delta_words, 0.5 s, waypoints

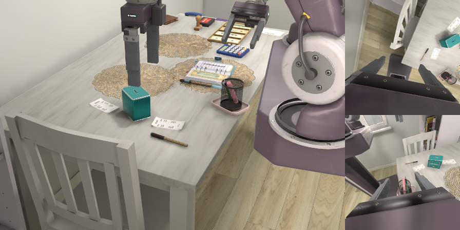R 206 474 1261, -38 49 -78, -90 0 44, 80. L -58 373 832, 0 100 0, 27 0 96, 110. Camera 676, 0 51 86, 100 0 0

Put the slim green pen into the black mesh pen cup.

R right 2 up 27 away 5 tipaway 0 L right 0 tipaway 0
